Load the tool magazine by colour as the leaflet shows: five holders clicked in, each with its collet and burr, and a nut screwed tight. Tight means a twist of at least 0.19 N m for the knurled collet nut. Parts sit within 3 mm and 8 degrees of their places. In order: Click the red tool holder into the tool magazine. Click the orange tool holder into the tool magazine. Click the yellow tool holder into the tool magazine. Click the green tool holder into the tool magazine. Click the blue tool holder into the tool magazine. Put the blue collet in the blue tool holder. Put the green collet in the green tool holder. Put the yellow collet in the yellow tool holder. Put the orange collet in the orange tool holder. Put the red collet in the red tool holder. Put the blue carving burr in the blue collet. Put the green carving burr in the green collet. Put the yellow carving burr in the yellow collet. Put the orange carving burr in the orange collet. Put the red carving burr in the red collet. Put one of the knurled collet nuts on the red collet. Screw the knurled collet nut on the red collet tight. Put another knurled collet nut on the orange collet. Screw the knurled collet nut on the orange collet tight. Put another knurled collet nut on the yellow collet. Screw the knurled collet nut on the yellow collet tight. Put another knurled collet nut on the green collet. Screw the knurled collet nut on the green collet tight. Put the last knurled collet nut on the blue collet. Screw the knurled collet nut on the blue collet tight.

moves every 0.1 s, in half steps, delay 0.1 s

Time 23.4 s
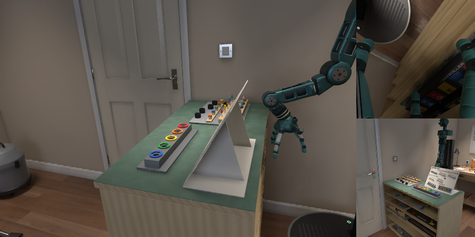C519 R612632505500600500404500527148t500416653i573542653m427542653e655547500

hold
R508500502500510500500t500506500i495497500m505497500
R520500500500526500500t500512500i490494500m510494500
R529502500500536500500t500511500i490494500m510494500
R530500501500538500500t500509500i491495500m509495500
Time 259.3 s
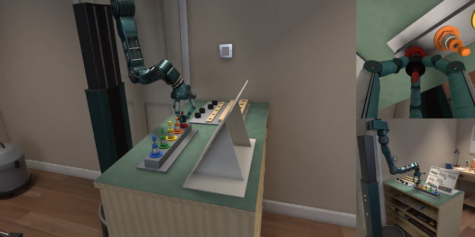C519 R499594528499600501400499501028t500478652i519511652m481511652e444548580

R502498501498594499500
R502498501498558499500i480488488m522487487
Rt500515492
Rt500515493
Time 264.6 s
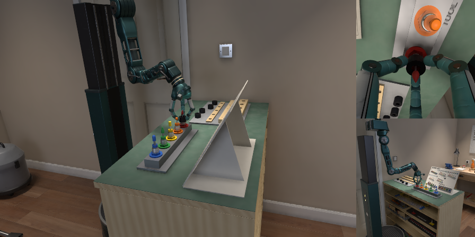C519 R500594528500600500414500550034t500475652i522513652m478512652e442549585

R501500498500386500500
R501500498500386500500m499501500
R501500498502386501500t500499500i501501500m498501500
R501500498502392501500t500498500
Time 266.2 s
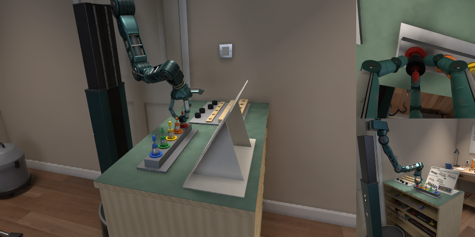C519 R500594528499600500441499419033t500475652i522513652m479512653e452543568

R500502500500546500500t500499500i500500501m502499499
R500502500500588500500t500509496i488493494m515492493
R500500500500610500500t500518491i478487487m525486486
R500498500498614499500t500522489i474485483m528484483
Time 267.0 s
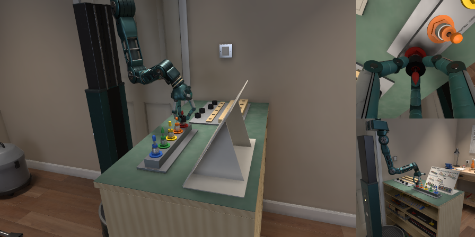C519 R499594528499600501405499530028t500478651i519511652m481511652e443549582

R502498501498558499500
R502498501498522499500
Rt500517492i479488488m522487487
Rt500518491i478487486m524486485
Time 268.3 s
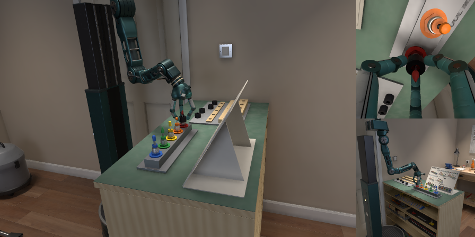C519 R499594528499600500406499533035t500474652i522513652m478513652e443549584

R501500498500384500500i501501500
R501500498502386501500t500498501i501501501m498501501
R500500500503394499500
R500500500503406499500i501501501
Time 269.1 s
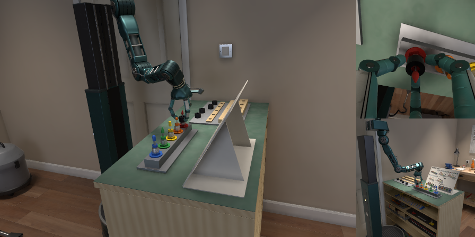C519 R500594528500600500441500419041t500471653i525514652m475514653e452543568

hold
R500500500
Rt500503500i498499500m503498500
R501502498t500505500i496497500m505497500
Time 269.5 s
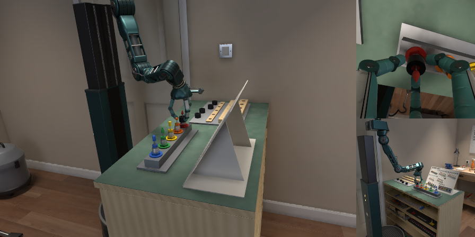C519 R500593528500600500442500419041t500471653i525514653m475514653e452543568

R500502500t500505500
R498502499t500505500i496497500m504498500
R500502500t500503499i496498498m505497498
R500502500t500509496i489493494m512493494
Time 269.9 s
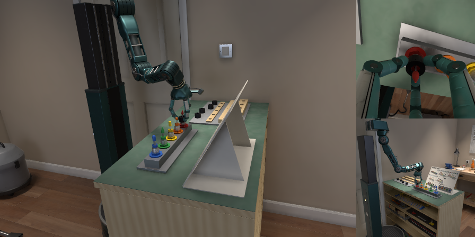C519 R499594528500600500442500419032t500476653i521512653m479512653e452543568

R500502500500508500500t500513493i483490491m518490490
R500502500500546500500t500512494i485491492m516490491
R500500500500588500500t500512494i484491492m517490491
R500500500500610500500t500515493i481489489m521488488
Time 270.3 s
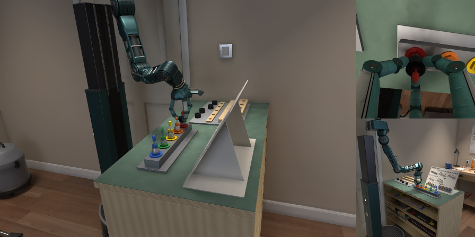C519 R500594528499600500425500434029t500477651i519511651m480511652e451544569

R500500500500614500500t500519491i476486486m525485485
R500500500498614499500t500522489i473484483m528483482
R500500500498614499500t500523488i472484481m530483480
R500500500498608499500i472484482m529483480
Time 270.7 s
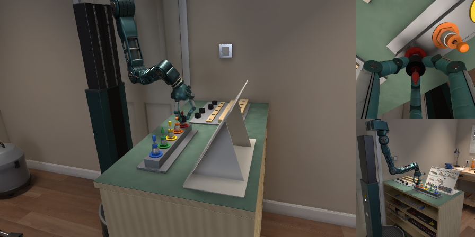C519 R499594528499600501401499511028t500478651i519511651m481511652e444548580

R502500501498594499500i473484483m529483481
R502498501498556499500t500522489
R502498501500522500500
R502498501500504500500
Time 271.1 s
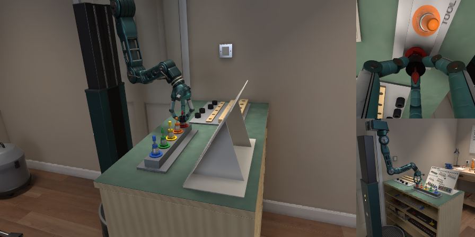C519 R499594528500600500421500561027t500478651i519511651m481511652e442549586

Rt500516492i479488488m522487487
Rt500512495i485491492m516490491
R500498500t500504499i494497498m506496498
Rt500499500i500500501m499500500
R500498500i501500500
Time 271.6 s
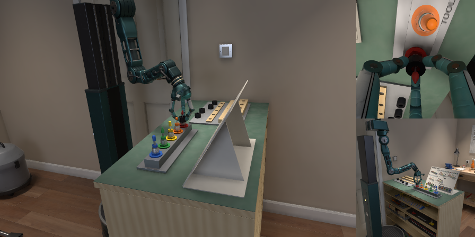C519 R499594528500600500421500561030t500477652i520511652m480512652e442549586

R500498500500492500500t500499499i501501499m499501499
R500498500502454501500t500498499i501501499m499501499
R500500500502412501500t500498500i502501500m498501500
R500500500500390500500t500498500i501501500
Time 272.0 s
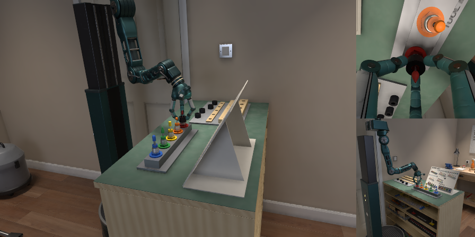C519 R499594528499600501409499542034t500475651i522513651m478513651e442549585

R500500500500386500500
R501500498500384500500i501501500m498501500
R501500498500386500500t500499501
R501500498503394499500t500498501i502501500
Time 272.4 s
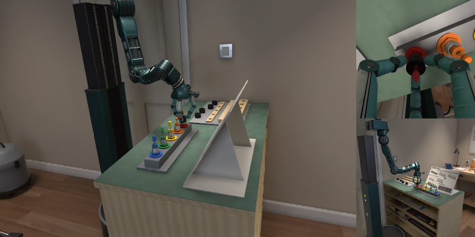C519 R499594528499600499408499461037t500473651i523513652m476514652e446547577

R500498500502406501500i502501501
R500498500502442501500
Rm499500501
hold
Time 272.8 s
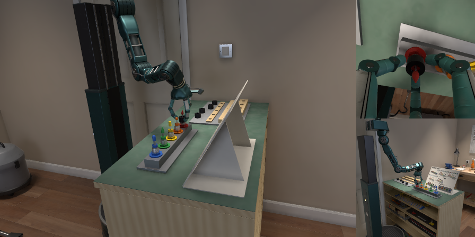C519 R500594528500600500441500419041t500471652i525515652m475514652e452543568

R500500500500500500500
R500500500
hold
Rt500502501i497498500m503498500
R500502500t500504501i495497500m505497500
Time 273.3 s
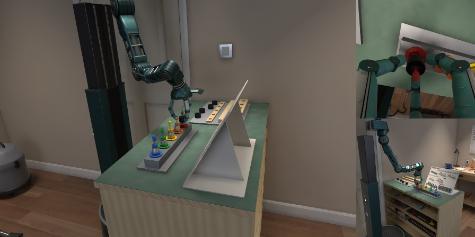C519 R500594528500600500442500419042t500471652i525515653m475515653e452543568

Rt500505500m505497500
Rt500505500i495497500m505497500
R500502500t500507497i492495496m509495496
Rt500512495i485491493m515491492
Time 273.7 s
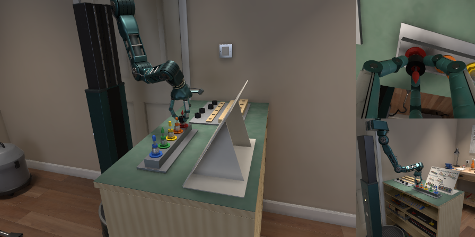C519 R500594528500600500442500419032t500476653i521512653m479512653e452543568

R500502500500508500500t500511495i487492493
R500500500500546500500t500509496i488493494m513493494
R500500500500588500500
R500500500500610500500t500510496
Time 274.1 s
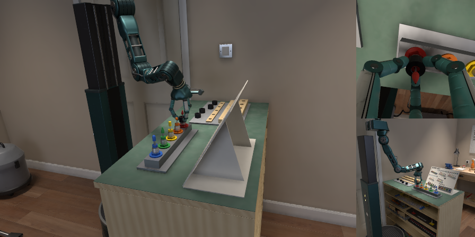C519 R500594528500600500431500427029t500477652i519511652m480511652e451544569

R500500500500614500500t500512495i485491493m516491492
R500500500498614499500t500514494i483490491m518489490
R499500502498614499500t500516492i481489489m520488488
R499500502498608499500t500516493
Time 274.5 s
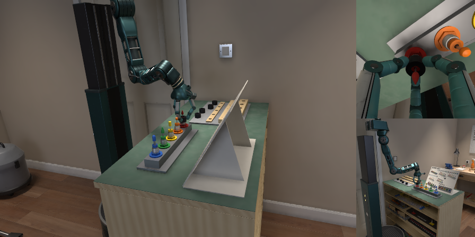C519 R499594528499600501400499500028t500478652i519511652m480511652e444548580

R500500500500594500500
R502500501500556500500t500516492i479488488m521488488
R502498501498522499500t500517492m522487488
hold
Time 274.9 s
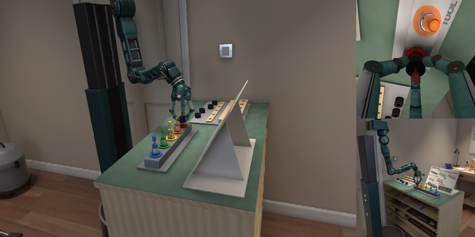C519 R499594528500600501420500560028t500478652i519511652m481511652e442549586

Rt500514494i482490490m519489490
Rt500509496i489493494m512493494
Rt500503499i496498499m504497499
Rt500499500i500500501m499500500
R500498500t500499500i501500500
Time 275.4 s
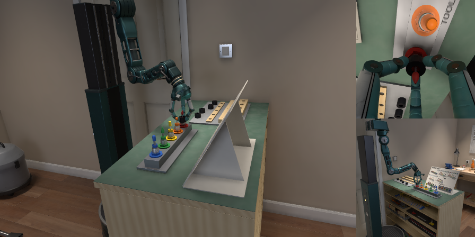C519 R500594528500600500421500562030t500477652i520512652m480512653e442549586

R500498500502492501500t500498499i501500499m499501499
R500498500501454503500t500498500i501501499m499501500
R500500500499412502500t500497500i502501499m497502500
R500500500500390500500i502501500
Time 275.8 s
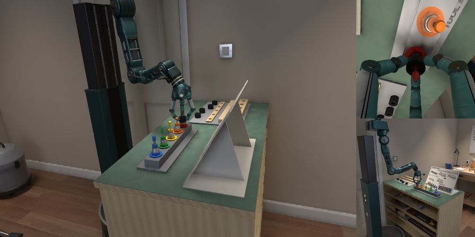C519 R499594528499600500410499543034t500474652i522513652m478513652e442549585

R500500500501386498500
R501500498501386498500t500499500i501501500
R501500498502386501500t500499500
R501500498502392501500t500499500i502501500m499501500
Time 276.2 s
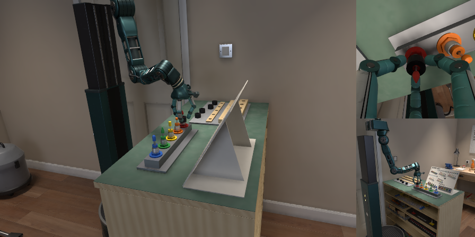C519 R500594528500600499407500462039t500472652i524514652m476514652e446547577

R500498500502406501500i501501501
R500500500502442501500t500499501
R500500500
hold
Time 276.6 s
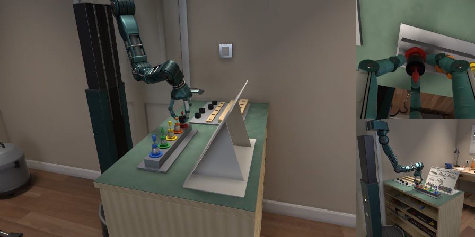C519 R500594528500600500442500419042t500471652i525515653m475515652e452543568

hold
R500500500500500500500
R500500500
Rt500506500i495497500m504498500
R500502500
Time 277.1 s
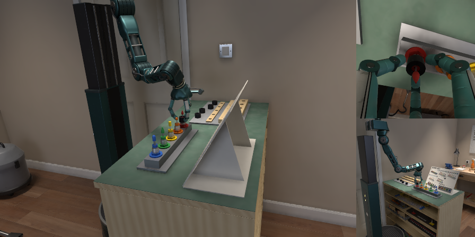C519 R500594528500600500442500419042t500471653i525515653m475515652e452543568

Rt500506500i495497500m504498500
Ri497498500m504497500
Rt500505498i494496497m505497498
Rt500510495i487493493m512493494
R500502500500526500500
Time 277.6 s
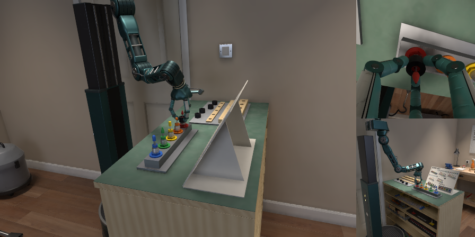C519 R500594528500600500442500419031t500477653i520512653m479512653e452543568

R500500500500570500500i490494495m509495495
R498500499500602500500t500510496i488493495m511494495
R498500499498612499500t500513495i485491493m515491493
R499500502498614499500t500516493i481489490m518489490
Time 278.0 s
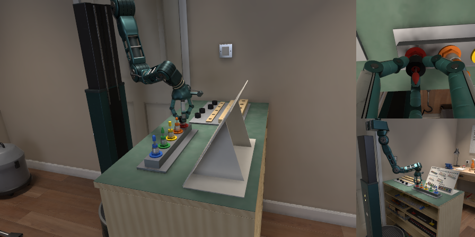C519 R500594528499600500413500451029t500478652i519511652m480512652e448546573

R499500502500614500500t500517492i479488488m520488489
R499500502500610500500t500517492
R499500502497604501500
R500498500497578501500
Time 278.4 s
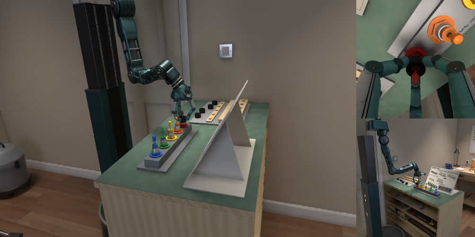C519 R499594528499600501405499530028t500478652i519511652m480512651e443549583

R502498501498538499500
hold
Rt500514493i482489490m517490491
Rt500516493i480488489m519489490
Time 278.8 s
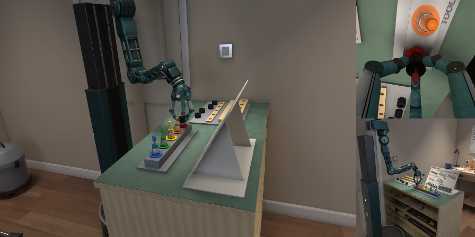C519 R499594528500600500421500562028t500478652i519511652m480512651e442549586

Rt500508497i490494496m510494496
Rt500500501i499500500m501500500
R500496500t500499500i501500500m499500500
Rt500499499i501501499m499501499
R500498500500476500500t500498499i501501499m499501499
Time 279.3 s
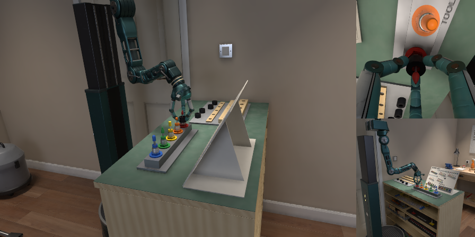C519 R500594528500600500421500561031t500477653i521512653m479512652e442549586

R499500502501430503500t500498500i502501500m498501500
R497500501501398503500t500497500i503501500m497502500
R501500498501388498500i502501500m499501500
R501500498501386498500t500498500
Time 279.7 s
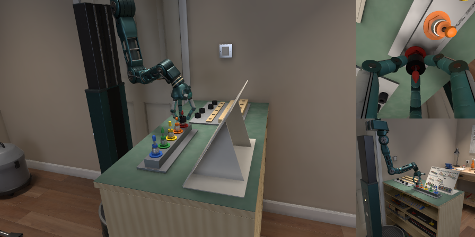C519 R499594528498600500403499523036t500474652i523513652m477513652e443549583

R501500498500384500500t500498500i501501500m499500500
R501500498500388500500m499501501
R501500498502396501500
R500498500502424501500t500499500
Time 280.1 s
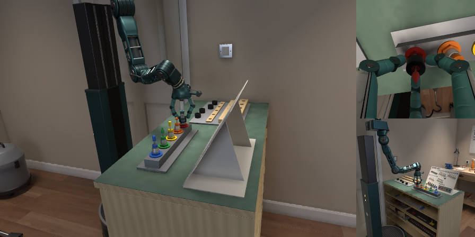C519 R500594528500600499417499444040t500472652i525514652m476514652e448545573

R500498500502464501500
R500500500502490501500
hold
hold
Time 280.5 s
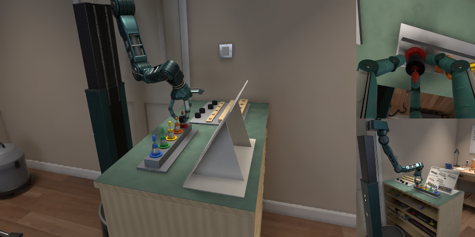C519 R500594528500600500442500419041t500471652i525514652m475515652e452543568

R500500500t500505500i496498500m504498500
R500502500t500510500i492495500
Rt500504500i496498500m504497500
Rt500501500i496498500m504497500
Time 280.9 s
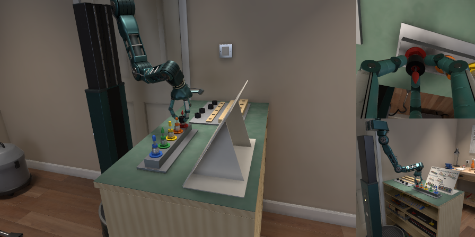C519 R500594528500600500442500419034t500476652i522513652m477513653e452543567

Rt500505498i494497497m506497497
R500502500500508500500t500516493i481489490m518490490
R500502500500546500500t500522490i474485484m525486485
R498502499500588500500
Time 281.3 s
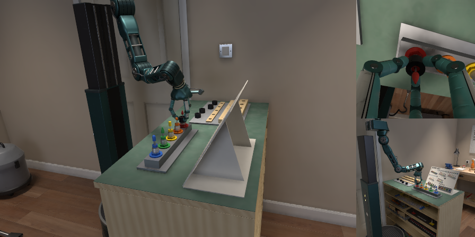C519 R500594528500600500440500420029t500478652i519511652m480512652e452543568

R497500501498610499500i476486486
R499500502498616499500t500522489i473484483m527484484
R499500502500616500500t500525487i470482480m529483481
R499500502500614500500t500527484i467481476m532481477
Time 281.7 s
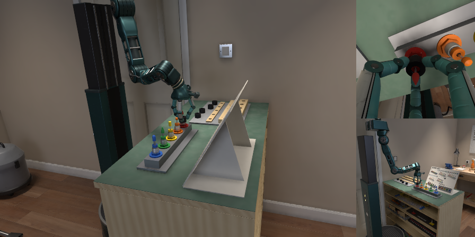C519 R500594528499600500402499480027t500478652i519511652m480511652e445547578

R499500502497606501500t500527485
R501500503497594501500
R501500503498558499500
hold
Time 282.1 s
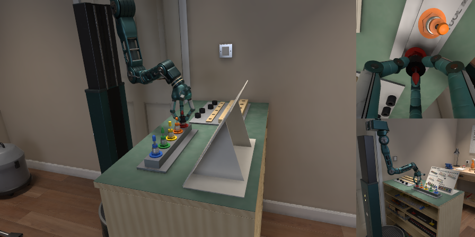C519 R499594528499600500415499553027t500479651i519511652m480511651e442549585

R502500501500504500500
hold
Rt500521490i475485484m525485485
Rt500507497i491494496m509495496
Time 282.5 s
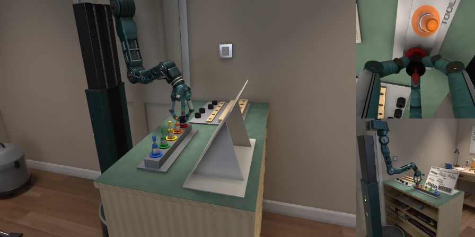C519 R499594528500600500421500561027t500479652i519511652m480511652e442549586

R501498503t500499500i500500501m499500500
Rt500499500i501500500
R500498500500494500500t500499500i501500500m499501500
R499498502502454501500t500498500i501500499m498501500
R499500502501412503500t500497500i502501499m497502500
